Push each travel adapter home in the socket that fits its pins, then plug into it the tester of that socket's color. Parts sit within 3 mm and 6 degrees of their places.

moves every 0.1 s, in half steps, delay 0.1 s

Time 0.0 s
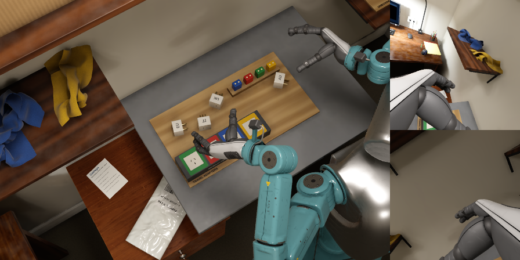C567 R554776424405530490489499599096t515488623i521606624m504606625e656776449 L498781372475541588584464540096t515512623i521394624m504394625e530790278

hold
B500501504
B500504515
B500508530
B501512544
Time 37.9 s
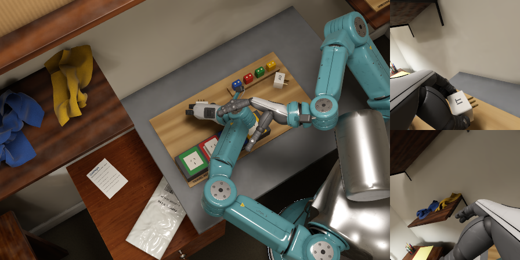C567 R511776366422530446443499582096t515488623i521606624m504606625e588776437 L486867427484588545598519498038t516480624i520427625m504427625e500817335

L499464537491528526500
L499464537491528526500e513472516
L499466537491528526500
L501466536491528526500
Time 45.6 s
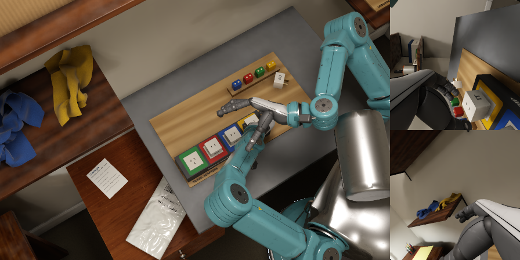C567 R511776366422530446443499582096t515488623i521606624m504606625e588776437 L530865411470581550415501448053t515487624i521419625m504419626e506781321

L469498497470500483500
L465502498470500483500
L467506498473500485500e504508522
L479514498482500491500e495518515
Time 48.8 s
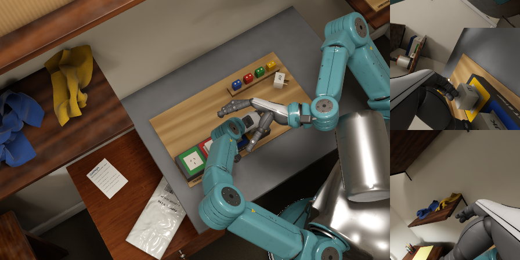C567 R510776366422530446443499582096t515488623i521606624m504606625e588776437 L523868410488593535415508448054t515487624i522419626m504419626e501791321

Li501498501
hold
L500508502496500503500i500498500
L500502500493500505500
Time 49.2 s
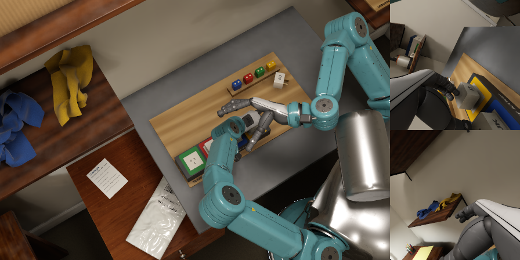C567 R511776366422530446443499582096t515488623i521606624m504606625e588776437 L523868410486593534415506448053t515487624i522419627m504419626e501790322

L502494498488498510500i500498499
L502492498488498510500
hold
L498498498i499501500
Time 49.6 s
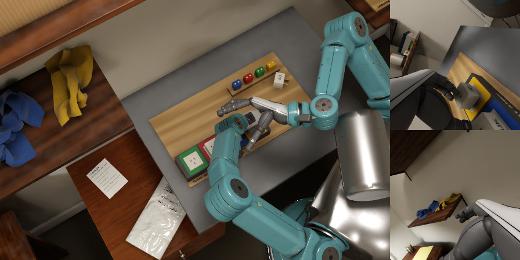C567 R511776366422530446443499582096t515488623i521606624m504606625e588776437 L524867409481594528415498447054t515487624i522417626m504419626e506785325

Li499502500
hold
L500502500
L500508500502500500500
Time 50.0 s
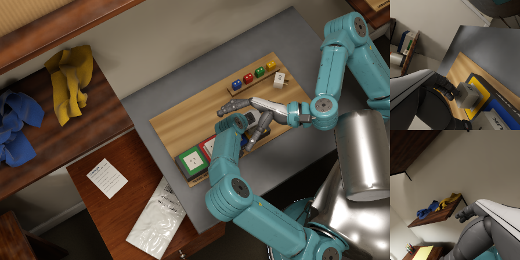C567 R511776366422530446443499582096t515488623i521606624m504606625e588776437 L523867409481594528415498447053t515487624i521419626m504419626e506784324

L498516500504500497500
L498524500
L498532500
L498542500i501499500
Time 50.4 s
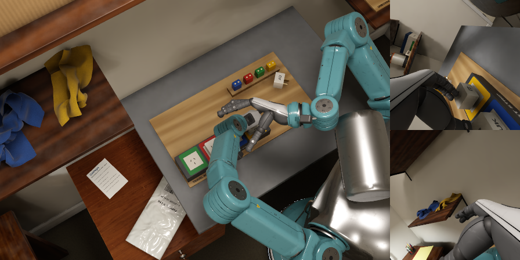C567 R511776366422530446443499582096t515488623i521606624m504606625e588776437 L524868409483594531415502447053t515487624i520421625m504419626e504787323

L498550498
L496560499
L496564499i502497502
L494558499i503498502
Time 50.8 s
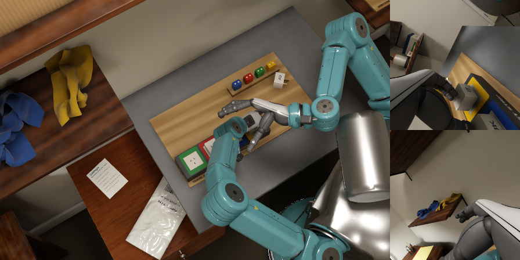C567 R511776365422530446443499582096t515488623i521606624m504606625e588776437 L524869409484593533415504447053t514488624i518420624m504419626e503789323

L495504505500500500500i504497502
Li504497503
Li504498502
R504498497 Li503498501
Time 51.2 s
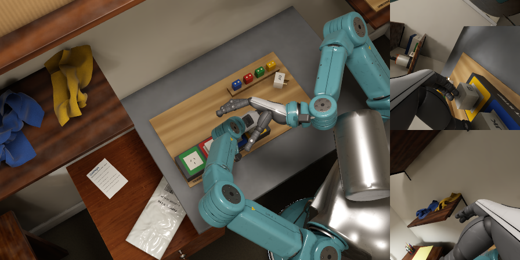C567 R510776366422530446443499582096t515488623i521606624m504606625e588776437 L523868410485593534415506448053t515487624i522420626m504419626e502789322

L501510504496500503500
L500510502i502497500
L500508500i501496500
L500506498
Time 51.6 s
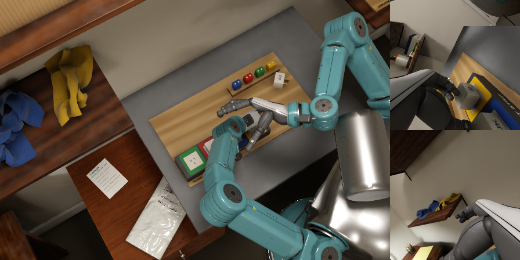C567 R511776366422530446443499582096t515488623i521606624m504606625e588776437 L524868410485593533415505447053t515487624i523420626m504419626e502789322

L500504500i500496500
L500502500
L500496498495500505500i499497500
L499488496491500508500
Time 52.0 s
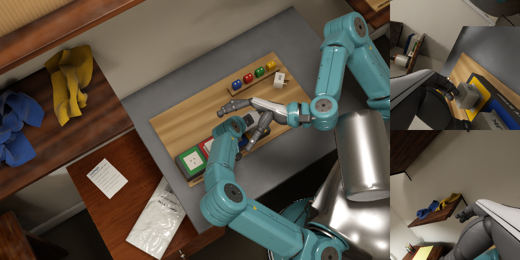C567 R510776366422530446443499582096t515488623i521606624m504606625e588776437 L523868409484594531415503447054t515487624i522418626m504419626e503788323

L500488498
Li499502500
hold
L498500500
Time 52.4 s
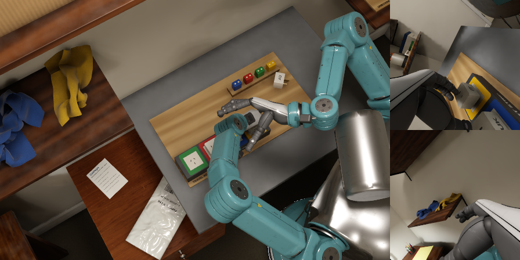C567 R511776366422530446443499582096t515488623i521606624m504606625e588776437 L523866409482594529415499447054t515487624i521418626m504419626e505785323

hold
L500498502498500500500t500495500i500504500m500505500
L502496502498502498500i500505500e493508497
L505496503497504496500m500505500e490516500
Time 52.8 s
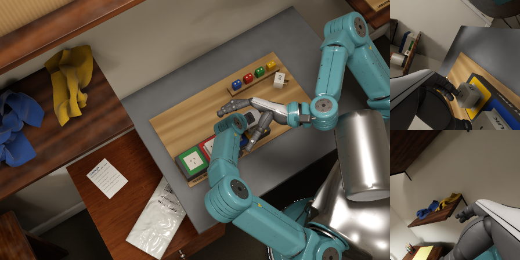C567 R511776366422530446443499582096t515488623i521606624m504606625e588776437 L523866409482594528415499448047t515484624i521421626m504423626e505785324

L507498503497506494500t500496500i500506500m500505500e490518502
L507500505495508495500t500496500i500507500m500505500
L507500505495508493500t500496500i500507500m500506500e491522508
L509500504495508493500t500496500i500507500m500506500
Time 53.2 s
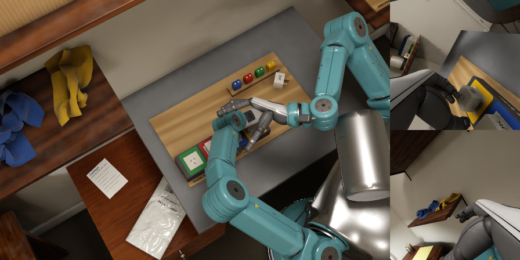C567 R511776366422530446443499582096t515488623i521606624m504606625e588776437 L525865410487596526412501452036t515480624i521429626m504429626e503789325

L507500505495508495500t500496500i500507500m500506500e491524508
L507500505495508495500t500496500i500507500m500506500
L507500505495508493500t500495500i500507500m500506500
L509500504495508493500t500495500i500507500m500506500
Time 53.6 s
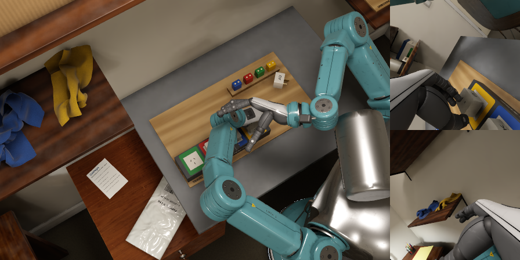C567 R511776366422530446443499582096t515488623i521606624m504606625e588776437 L527865411493597523410503457024t515475625i521437626m504436626e502793327

L509502504495508493500t500495500i500508500m500506500
L509500504495508495500t500495500i500508499m500506500
L507500505495508495500t500495500i500508499m500506500
L507500505495506495500t500495500m500506500
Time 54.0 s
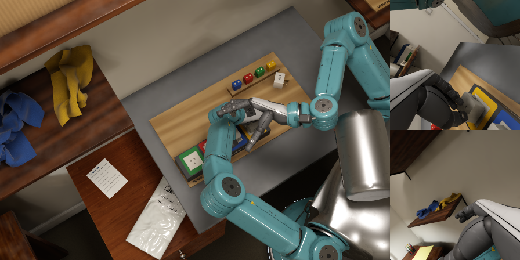C567 R511776366422530446443499582096t515488623i521606624m504606625e588776437 L529865412498598519407506462009t515469625i521447626m504443626e502796330

L507502505495506495500t500495500m500506500
L507500505495506495500t500494500
L505500503t500494500m500503499
L502504502498502498500t500494500
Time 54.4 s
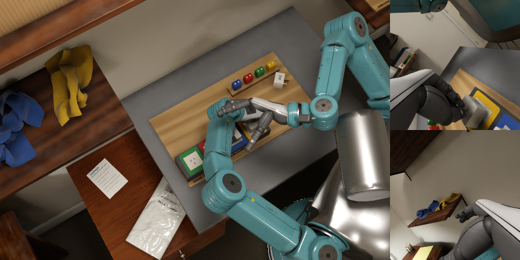C567 R511776366422530446443499582096t515488623i521606624m504606625e588776437 L530865413502599516406508466000t516463625i521449625m504449626e503798332

L500514502t500494500
L500518500t500496498i500503499m500501499
L500520498t501489495i499508497m500503498
L501518496t502481491i498514494m500506497
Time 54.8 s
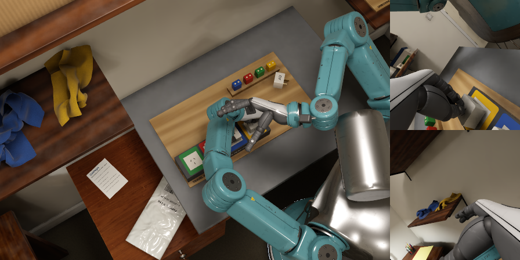C567 R511776366422530446443499582096t515488623i521606624m504606625e588776437 L530868413503599516406508466000t515459624i521450625m504451624e503800333

L501524496t503475489i498517492m500508496
L501528496
L499534494
L497538492
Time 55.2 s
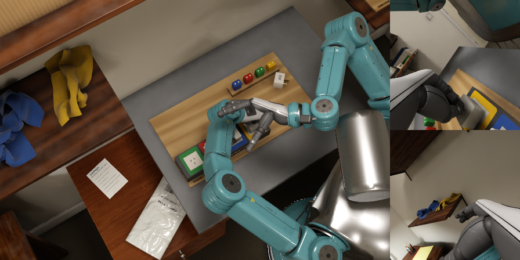C567 R511776366422530446443499582096t515488623i521606624m504606625e588776437 L531868412503599517406509466000t513457623i521452624m503452624e502800332

L499546492498502500500
L499550492
hold
hold
R495502505 L496502503500500500500
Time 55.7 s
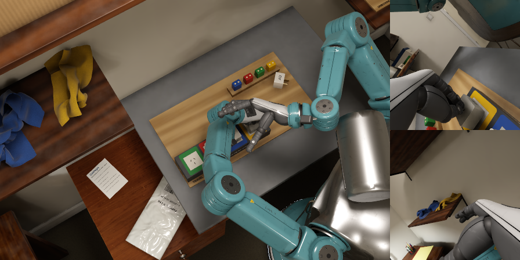C567 R511776366422530446443499582096t515488623i521606624m504606625e588776437 L531868412503598518407509465000t513457623i520452624m503452624e502800332

hold
hold
hold
hold
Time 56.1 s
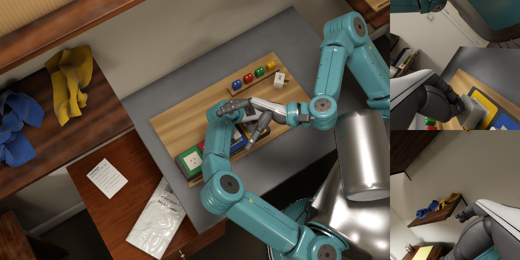C567 R510776366422530446443499582096t515488623i521606624m504606625e588776437 L530868412504598518407510465000t513456623i521452625m503452624e502800332

hold
L500514498t505481492i499513494m501505498
L499522496t503489495i500507497m501502499
L497530494t503497498i502501499m501499500
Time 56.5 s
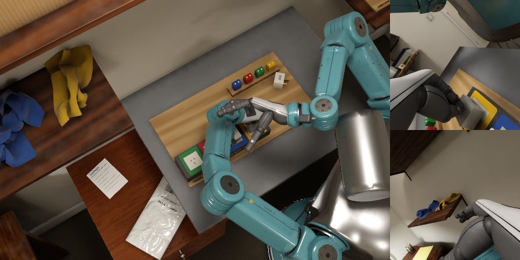C567 R511776366422530446443499582096t515488623i521606624m504606625e588776437 L531868412504598518407510465000t512458623i518452625m503452624e502800331

R498502502 L497536496t504488495i502507497m501502499
L497536494t504479491i499513494m501506497
L497536492t504477490i498513494
Li500513494
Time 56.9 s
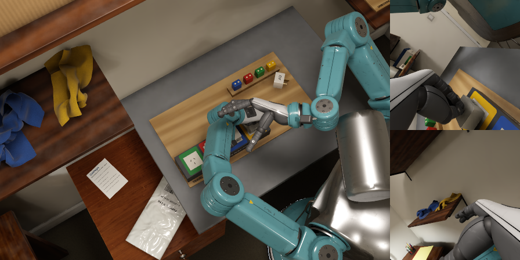C567 R511776366422530446443499582096t515488623i521606624m504606625e588776437 L531870411504598519407510465000t511458623i518453624m504451625e501801331

Lt507476490i501514493m501507496
hold
L497530494
L499536492
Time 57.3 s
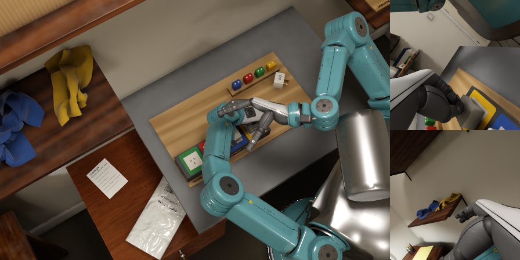C567 R511776366422530446443499582096t515488623i521606624m504606625e588776437 L531869412504598519407510465000t512457623i521453624m505451625e501801331

L498538490t505480491i499512494m500508496
Lt505485494i499509496m500506497
L497524492t504490497i500505498m500505498
L496500499t504493498i501503499m500502499
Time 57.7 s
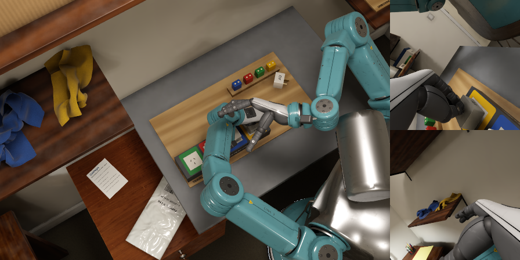C567 R511776366422530446443499582096t515488623i521606624m504606625e588776437 L530869412504598519407510465000t512458623i520453624m504451625e501801331

L500488500t504491497m500503498
L500488500t504490496i499505497
Lt504489496i499506497
L500498500t504489496i499508497m500504498
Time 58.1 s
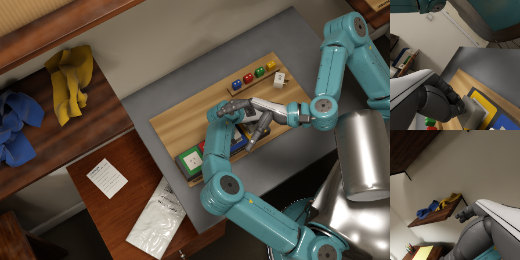C567 R511776366422530446443499582096t515488623i521606624m504606625e588776437 L530868412503598518407509466000t513457623i521451624m504450625e502800331

Lt504488496
R498498502500500498500t500502501i500498501m500497500 L500496500t504487495i499509496m500505498
R499484508497494492500t500508501i500492501m500492500 L498478498502500498500t504486495i498510496
R501468516491490485500t500511501i500489501m500488500 L495462497503500493500t504485494i498510495m501505497
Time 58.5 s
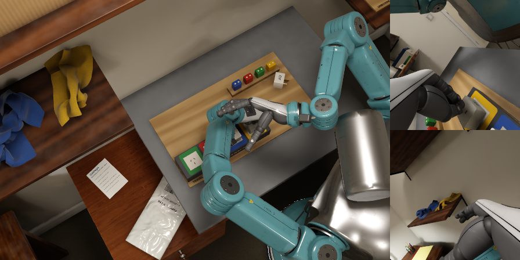C567 R511775367423531444442501581096t515491624i521602625m504603625e589776437 L530866412504598518407510465000t513456623i522452625m503450625e502799331

R502470522484484479500t500512500i500487500m500488500 L491464494511500484500t503492497i499505497m501503498
R500480520479480475500t500512500i500489500m500488500 L486476490520500474500t503501500i501500500m501500500
R498488523477478474500i500494500m500493500 L483484487523500469500t502501500
R498492525477478476500t500515500i500491500m500494500 L481484483523498469500
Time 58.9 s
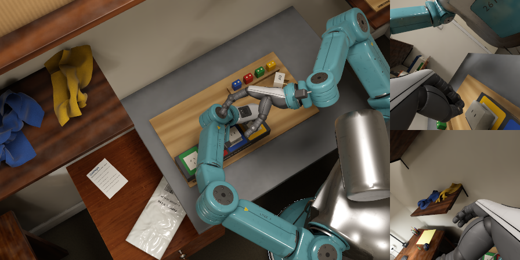C567 R511770370437535431434522571068t515505624i521588626m504589625e590780442 L528859410519594529410528468000t513458623i522450625m504450625e496805323

R503494528476480478500t500503500i500499500m500498500 L478482482523496471500i500501499
R503496528474480478500t500505500i500497500m500498500 L476482480523494471500
R501500528472482479500t501522497i500485499m500490499 L474484478523492471500
R501502530470482481500t500499500i500498500m500498500 L473484476523490471500
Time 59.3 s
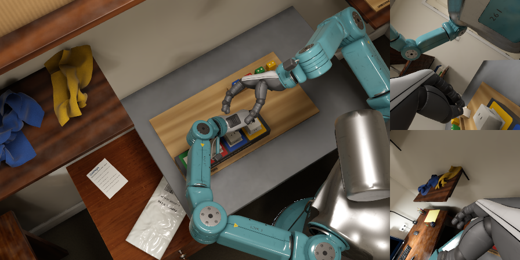C567 R512769376453529417430545555052t515516624i521581626m504584625e590787447 L524855407536582545419551471000t513458623i522450625m504450625e491815312

R504502534469482483500m500499500 L471482473523488471500i500501500
R507502537467484484500 L468480471523486471500
R507504537467484484500i500503500m500501500 L466482470524484473500
R505504538465486486500 L464482468522484474500
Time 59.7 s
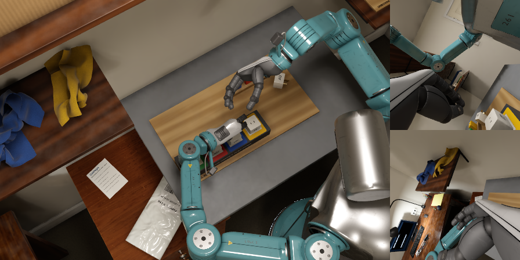C567 R514769383467513407431564534057t515511624i521583626m504583625e589796452 L518850402545564562434571474000t513458623i522450625m504450625e489826299

R505506540465488488500 L461482466522482476500
R507508541463488488500 L461480464520480476500m500501499
R509508541463490488500 L458480461520478476500e509528437
R509510541461492489500 L458480459518476476500
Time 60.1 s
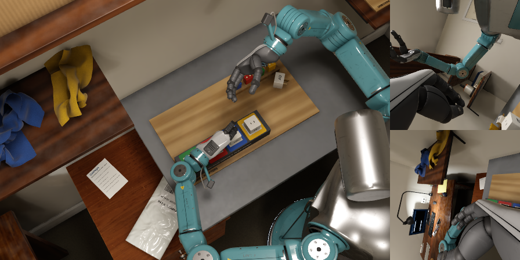C567 R516769391475490404435576509058t515511624i521583626m504583625e591807457 L510845395544546577452585478000t513458623i522450625m504450625e490834286

R509512541462494491500 L456480457518474478500
R510514543462496493500 L454478458516474479500
R510512543462498493500 L453478456514472479500i499501500
R510514543460498493500 L453478456515470481500
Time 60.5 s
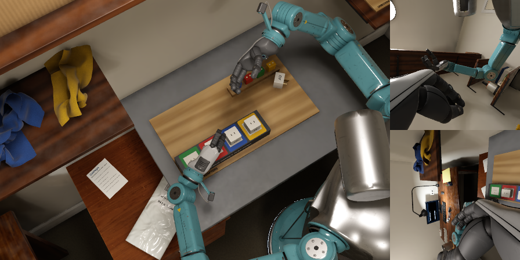C567 R518771400476466409440579486058t515511624i521583626m504583625e594819461 L500840386534530589470593480000t513458623i522450625m504450625e494838273

R510516543460500493500 L451476454513468483500
R509516541460502493500 L449476452511468484500
R509516541462502493500 L449476452509468484500
R511518541462504493500 L449476452507466484500
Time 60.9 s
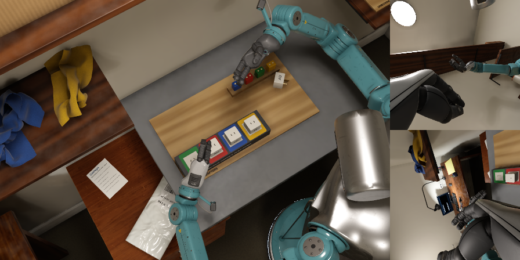C567 R520773409473443423444575464058t515511624i521583626m504583625e600831463 L488834376515519597485597483000t513458623i522450626m504450625e500840261

R512518543462506493500 L449476452506464487500
R512520543460508493500 L448476450502464489500
R511520541462510493500 L449476452500464490500
R511522541462512493500 L449476454499462492500
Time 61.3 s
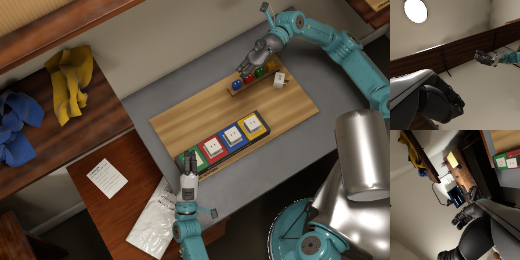C567 R522776419465425443445565448058t515511624i521583626m504583625e608842464 L477829366491517598498599483000t513458623i522450626m504450625e506838250

R511522539462512493500 L449476456497462494500
R511522539464512492500 L451478456493464495500
R511522539464514490500 L454480460489464496500
R513524536464516490500 L459480463487464498500
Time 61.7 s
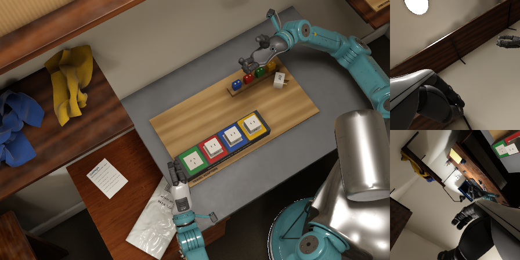C567 R524780427458417465444555438058t515511624i521583626m504583625e615849464 L467825358469521593506598480000t513458623i522450626m504450625e510834245

R513526536466516490500 L464480468484464501500
R511526537466516490500 L467484474482466501500
R510526535467518488500 L474486480478468504500
R512528534467518486500 L481490485478472504500
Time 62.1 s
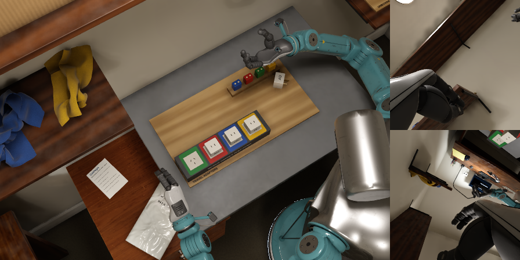C567 R526786437447415496439542432058t515511624i521583626m504583625e629851465 L458822351446533577513594469000t513458623i522450626m504450625e514826239

R514526532467518486500 L492496491484484503500
R512528532469518485500
R512528530469520485500
R511528528471520485500 L498500500
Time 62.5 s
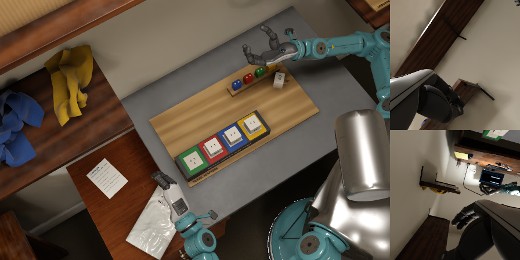C567 R528792444440423522434532432058t515511624i521583626m504583625e640842468 L457821349440537571514592463000t513458623i522450626m504450625e514825239

R508518519482512489500
hold
R498502502
R500500500500500500500
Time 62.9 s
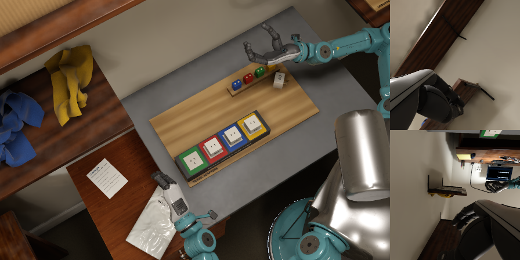C567 R529794447438428531432530433058t515511624i521583626m504583625e643837469 L457821349440537571514592463000t513458623i522450626m504450625e514825239

hold
hold
R504512511488508492500
R510524523477516486500
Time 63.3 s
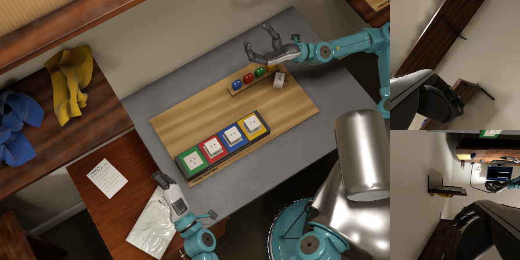C567 R529795448437431535431529434058t515511624i521583626m504583625e643836469 L457821349440537571514592464000t513458623i522450626m504450625e514825239

R513530528472520481500
R513532526472520479500
R513534524472520479500
R514534524471520477500
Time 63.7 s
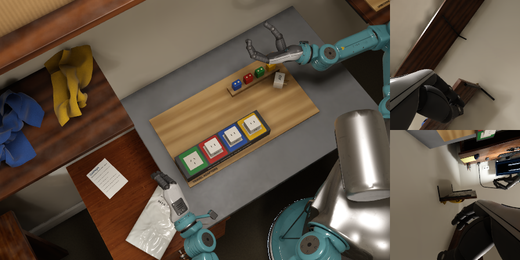C567 R532803455435449556426527438058t515511624i521583626m504583625e647830469 L457821349440537571514592464000t513458623i522450626m504450625e514825239

R514534522471518477500
R514534520473518476500
R513534518473516474500
R511534518473516474500 Lt501499499
